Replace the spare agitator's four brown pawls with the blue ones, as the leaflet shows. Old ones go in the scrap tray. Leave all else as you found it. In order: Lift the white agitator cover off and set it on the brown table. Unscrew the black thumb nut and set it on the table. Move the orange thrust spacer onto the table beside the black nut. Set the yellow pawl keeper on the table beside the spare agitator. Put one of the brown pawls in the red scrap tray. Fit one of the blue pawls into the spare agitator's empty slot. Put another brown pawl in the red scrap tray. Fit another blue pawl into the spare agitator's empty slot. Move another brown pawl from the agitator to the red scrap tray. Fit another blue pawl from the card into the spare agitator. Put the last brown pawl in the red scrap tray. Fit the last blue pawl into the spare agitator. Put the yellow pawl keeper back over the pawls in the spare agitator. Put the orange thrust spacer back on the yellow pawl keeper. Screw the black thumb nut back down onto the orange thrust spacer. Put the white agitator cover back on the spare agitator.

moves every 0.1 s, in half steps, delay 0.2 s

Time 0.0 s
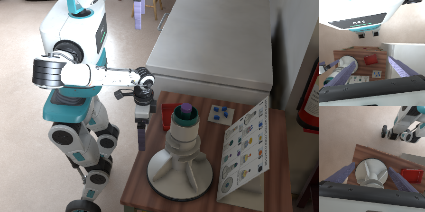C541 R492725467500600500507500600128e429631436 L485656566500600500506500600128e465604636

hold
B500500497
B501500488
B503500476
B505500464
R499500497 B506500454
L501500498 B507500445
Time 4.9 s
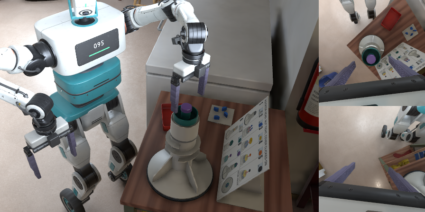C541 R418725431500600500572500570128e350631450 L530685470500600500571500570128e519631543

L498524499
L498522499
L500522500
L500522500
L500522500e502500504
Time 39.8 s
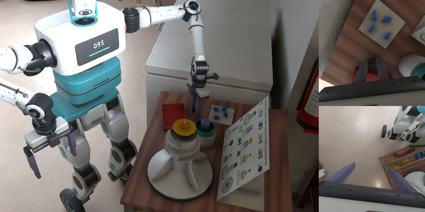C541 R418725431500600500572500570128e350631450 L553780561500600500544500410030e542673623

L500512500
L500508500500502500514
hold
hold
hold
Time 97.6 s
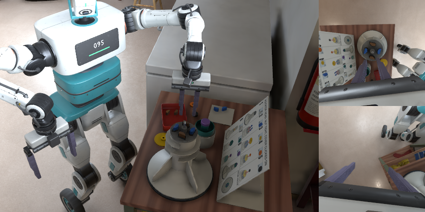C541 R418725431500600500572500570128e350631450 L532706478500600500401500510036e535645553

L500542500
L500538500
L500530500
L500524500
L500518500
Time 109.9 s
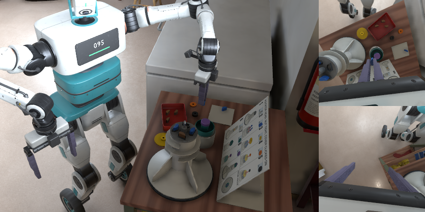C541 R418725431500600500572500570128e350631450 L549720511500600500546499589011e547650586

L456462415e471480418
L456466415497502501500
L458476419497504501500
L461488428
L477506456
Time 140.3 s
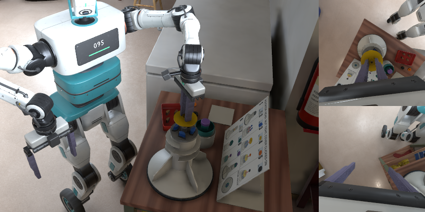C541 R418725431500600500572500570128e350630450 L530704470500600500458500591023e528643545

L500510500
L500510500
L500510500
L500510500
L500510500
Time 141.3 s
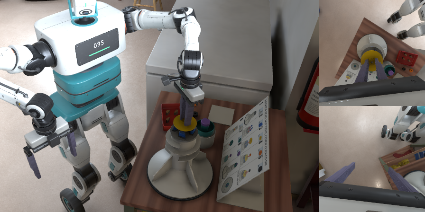C541 R418725431500600500572500570128e350630450 L530709470500600500458500591023e530645546

L502504501
L502502501
L501502503
hold
L499502502
L499502502
L500506500
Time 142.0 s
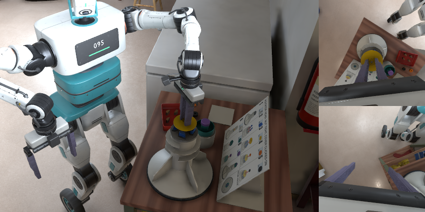C541 R418725431500600500572500570128e350630450 L530709471500600500458500591023e530645546

L500510500
L501510498
L501510498
L500510500e500498500
L500510500e499496502
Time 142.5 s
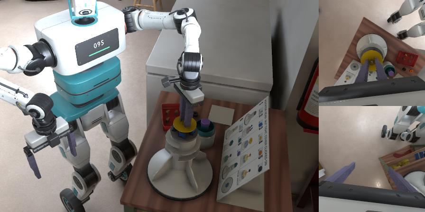C541 R418725431500600500572500570128e350630450 L530711471500600500458500591023e530646546

L500508500
L500510500
L500510500
hold
hold
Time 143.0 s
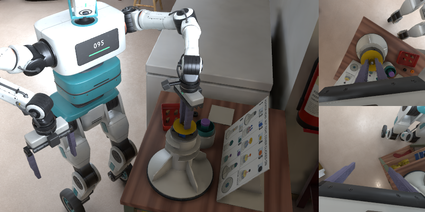C541 R418725431500600500572500570128e350630450 L530714471500600500458500591023e530646546

L500502500500500500514
hold
hold
hold
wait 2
L500496500
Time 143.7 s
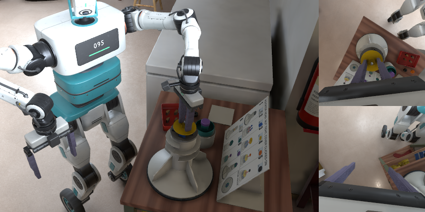C541 R418725431500600500572500570128e350630450 L530715471500600500458500591037e530647546

L500486500
L500472500500500500518
L500458500
L500450507500498500500
L507468536500492500500
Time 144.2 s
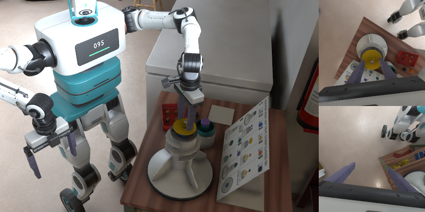C541 R418725431500600500572500570128e350630450 L530709471500600500458500591055e529644546

L514496569500484500500
L521518588500480500500
L521530595500480500500
L518536596502480501500
L519538594502480501500
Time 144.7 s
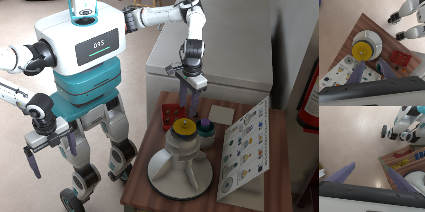C541 R418725431500600500572500570128e350630450 L534708489500600499445501584055e539642565

L519540594502480501500e525510589
L517542593502480501500e518512589
L518542592502480501500e513520588
L520544593502480501500e509524588
L518544592500480500500
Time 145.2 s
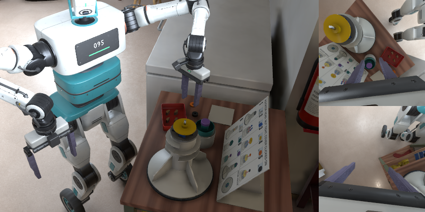C541 R418725431500600500572500570128e350630450 L539720515500600500430500571055e546646590

L518546592500478500500
L519548590502478501500
L518550589503480499500
L518550589503480499500
L519552587502480501500
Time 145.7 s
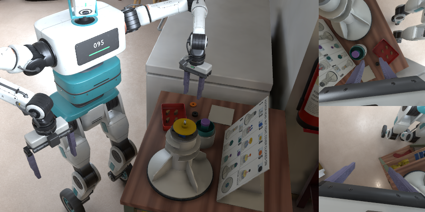C541 R418725431500600500572500570128e350630450 L544733540500600499417500556055e544655615

L517556586502480501500
L516558585501480498500
L518560582501480498500
L517564579500480500500
L516572573502480501500
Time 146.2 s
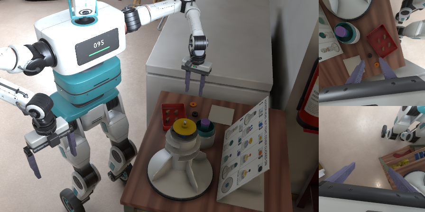C541 R418725431500600500572500570128e350630450 L548747562500600500408500540055e537665633

L513576567500480500500
L511578553501480498500
L509574537501482498500
L506556521500488500500
L502536508500492500500
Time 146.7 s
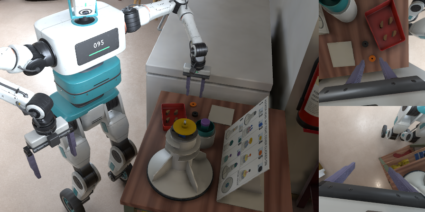C541 R418725431500600500572500570128e350630450 L552769580500600500402500520055e528671645

L501516503
L500504500
hold
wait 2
L498512499
L498528499
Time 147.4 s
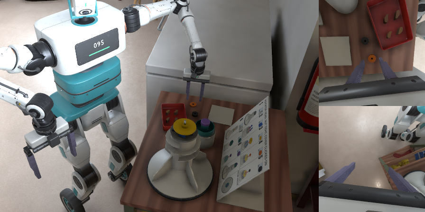C541 R418725431500600500572500570128e350630450 L552774582500600500401500517055e529671644

L500536500
L502536501
L500530500
L500520500e503506492
L501510498e498506499
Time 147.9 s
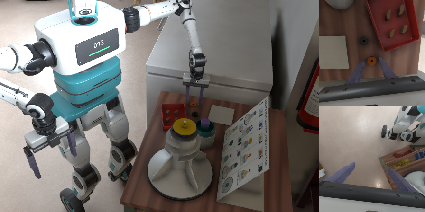C541 R418725431500600500572500570128e350630450 L552783582500600500401500517055e533671639

hold
hold
hold
L500500500500500500460
L500500500500500500460
L500500500500500500460
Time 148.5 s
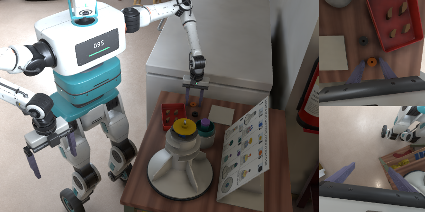C541 R418725431500600500572500570128e350630450 L552784581500600500401500517055e533672639

L500500500500500500460
L500500500500500500490
L500500500500500500490
L500500500500500500490
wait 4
L500486500
L498468499
L497446493
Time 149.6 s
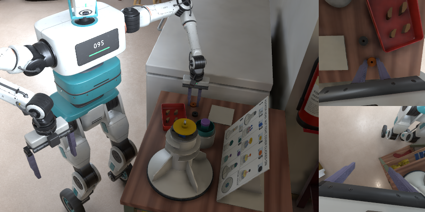C541 R418725431500600500572500570128e350630450 L552784581500600500401500517034e533672639

L497428486
L494416469
L489410452
L486414438
L486422428
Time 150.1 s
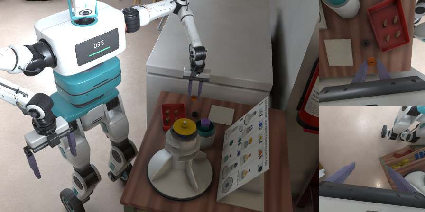C541 R418725431500600500572500570128e350630450 L551765576500600500401500517034e530671643

L486428421
L483432417
L483436414
L482440411
L481442410
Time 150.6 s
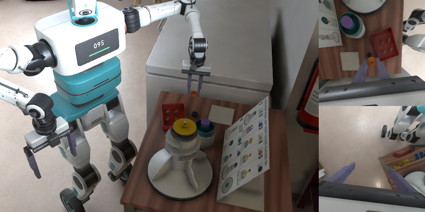C541 R418725431500600500572500570128e350630450 L547746558500600500401500517034e538668631

L481444410
L482446408
L483448407
L480450407
L481450406e501464409
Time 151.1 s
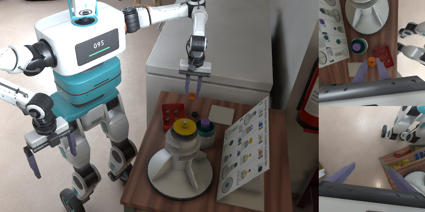C541 R418725431500600500572500570128e350630450 L542729530500600501401500517034e548659602

L481450406
L481452406
L481454403
L481456403
L481458403
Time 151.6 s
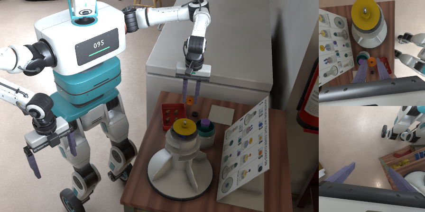C541 R418725431500600500572500570128e350630450 L536715504500600501401500517034e545651575

L481460403
L483466407
L484474415
L488490439
L494504465
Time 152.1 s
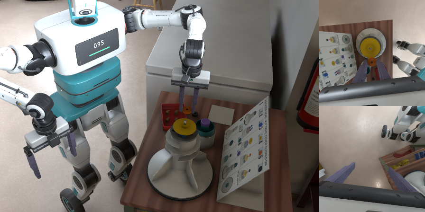C541 R418725431500600500572500570128e350630450 L531704478499600501401499517034e533647549

L500508486
hold
hold
hold
hold
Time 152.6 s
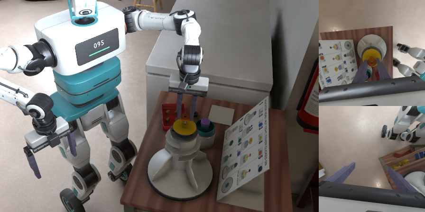C541 R418725431500600500572500570128e350630450 L529704471500600500401500517034e530647545

L501502498
L503506499
L502510501
L500510500
L500510500
L500510500
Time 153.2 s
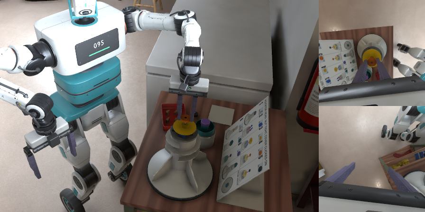C541 R418725431500600500572500570128e350630450 L530706471500600500401500517034e530648545

L500510500
L500510500
L500510500
L500510500
L500510500
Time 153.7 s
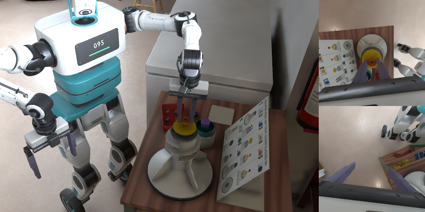C541 R418725431500600500572500570128e350630450 L530708471500600500401500517034e531649545

L500512500
L500512500
L500510500
L500506500
hold
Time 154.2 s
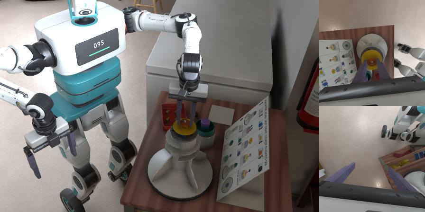C541 R418725431500600500572500570128e350630450 L530712471500600500401500517034e531651545

hold
L500500500500500500514
hold
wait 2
L500498500
L500488500
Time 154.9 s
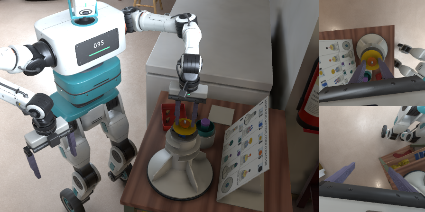C541 R418725431500600500572500570128e350630450 L530712471500600500401500517048e532651545

L502474501500500500503
L502460508
L504460522500498500500
L513486552500494500500
L522518582500490500500
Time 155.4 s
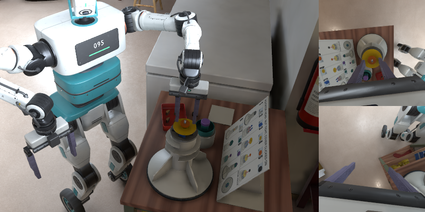C541 R418725431500600500572500570128e350630450 L530706472500600500401500517051e532647547

L526538594500488500500e552508595
L524546593502488501500
L521548591502490501500
L521550591502490501500
L523550592502490501500
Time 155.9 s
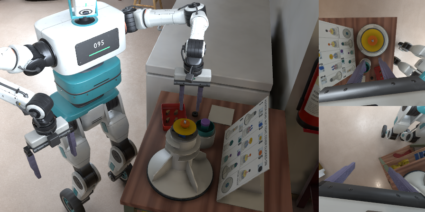C541 R418725431500600500572500570128e350630450 L536713495501600500400501507051e545650572

L524552590502488501500
L523554588502488501500
L522554587500490500500
L522556587500490500500
L523558585502490501500
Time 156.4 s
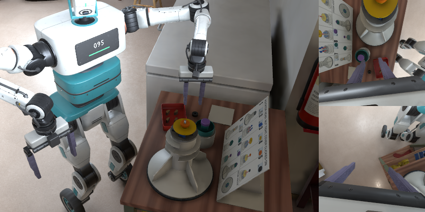C541 R418725431500600500572500570128e350630450 L542727520500600500400500497051e548658597

L522562582502490501500e487522578
L519564580500488500500
L520568578500488500500
L519572575500490500500
L517576569500490500500
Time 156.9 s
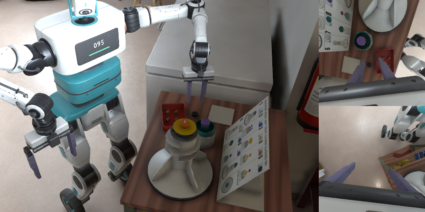C541 R418725431500600500572500570128e350630450 L548744543500600500401500486051e544666619

L515580560500490500500
L514584548503490499500
L511580534501490498500
L505560518500492500500
L502536508
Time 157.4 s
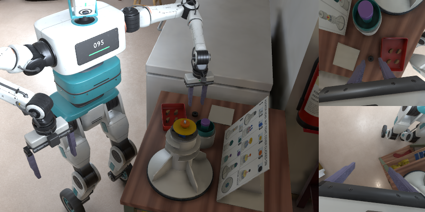C541 R418725431500600500572500570128e350630450 L552764558500600500403500478051e540671628

L499516502
L500504500
hold
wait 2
L500514500
L500528500
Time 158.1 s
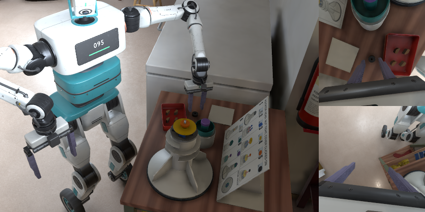C541 R418725431500600500572500570128e350630450 L553774561500600500403500474051e541673627

L500536500e508502484
L501536498
L501528498
L499522502
hold
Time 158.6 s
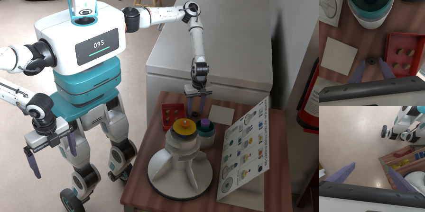C541 R418725431500600500572500570128e350630450 L553782561500600500403500474051e542674623

L500502500
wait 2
L500500500500500500460
L500500500500500500460
L500500500500500500460
L500500500500500500464
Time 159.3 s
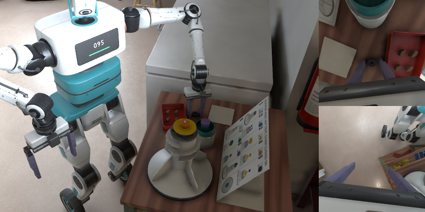C541 R418725431500600500572500570128e350630450 L553784561500600500403500474047e543675623

hold
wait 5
L500486500
L500468500500498500500
L499446494500488500500
L498430489500478500500
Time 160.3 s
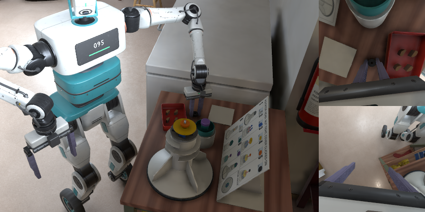C541 R418725431500600500572500570128e350630450 L553782561500600500403500474030e542674623

L493416474500472500500
L489410459500466500500
L487412448502462501500
L483418438502462501500
L483424431500462500500e521474447
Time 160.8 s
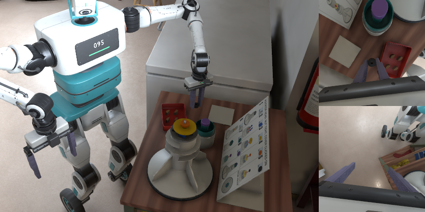C541 R418725431500600500572500570128e350630450 L551760554501600500413500451030e542670624

Re498504499 L481428427500462500500e522470438
L481432425500462500500e519470431
L480434422500464500500
L481436417499464502500
L479440416499462502500
